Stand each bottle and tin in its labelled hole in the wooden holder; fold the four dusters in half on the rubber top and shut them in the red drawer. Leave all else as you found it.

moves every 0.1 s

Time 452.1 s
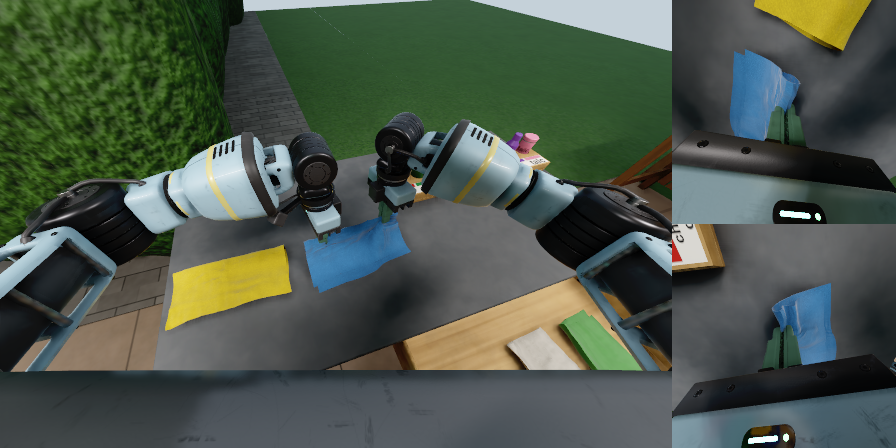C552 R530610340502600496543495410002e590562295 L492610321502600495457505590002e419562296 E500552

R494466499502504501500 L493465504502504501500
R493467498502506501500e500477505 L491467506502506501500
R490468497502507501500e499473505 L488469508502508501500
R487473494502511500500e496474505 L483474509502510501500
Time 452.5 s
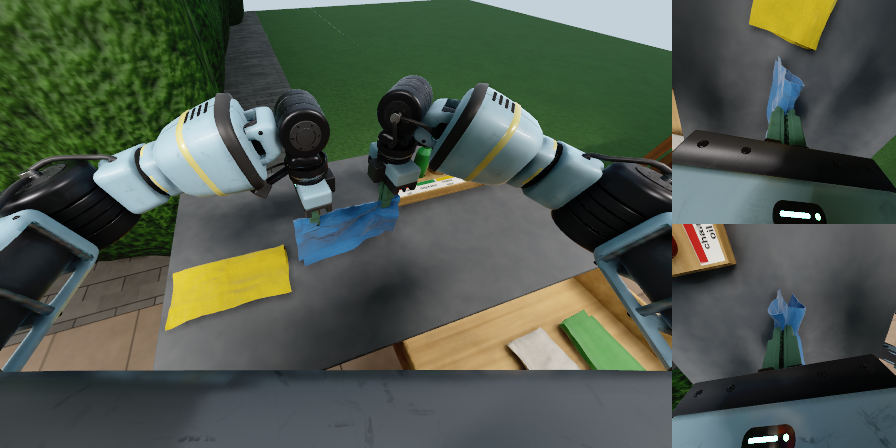C552 R527595339500600499535499406002e590553296 L488596324500600498465502594002e417554297 E500552

R483479491501514500500e494480504 L479479510501513500500
R482485489500515500500 L477485511500515500500
R483491489500514500500 L478490511500515500500e485490496
R485494491500513500500 L481494509501513500500
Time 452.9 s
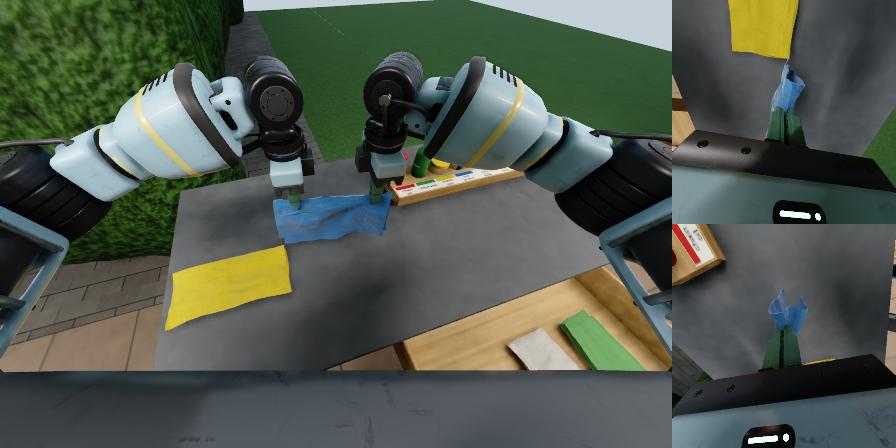C552 R521588335500600500516500401002e586547298 L480589328500600499483501599002e411549295 E500552

R488495493500511500500 L485496507501511500500
R491497494500508500500 L489497505500508500500
R493498496500505500500e497493501 L492498504500505500500
R497499498500503500500 L495499502500503501500
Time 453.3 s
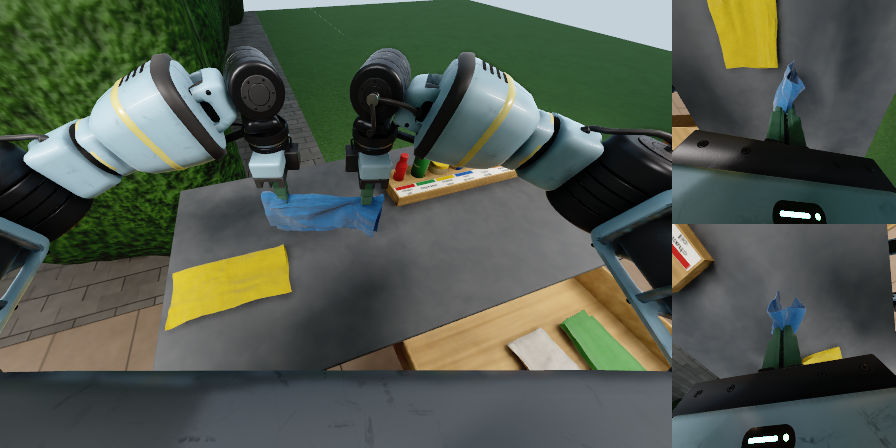C552 R515586331500600500501500400002e583545299 L473587331500600499498501600002e407548294 E500552

hold
hold
L500500500500500500500
hold
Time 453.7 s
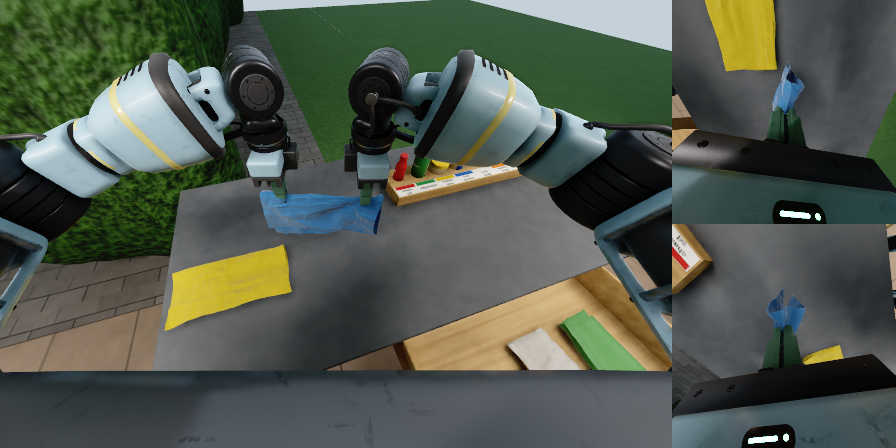C552 R515586331500600500500500400002e584545299 L473587331499600499499501600002e407547294 E500552

R500500500
hold
hold
hold
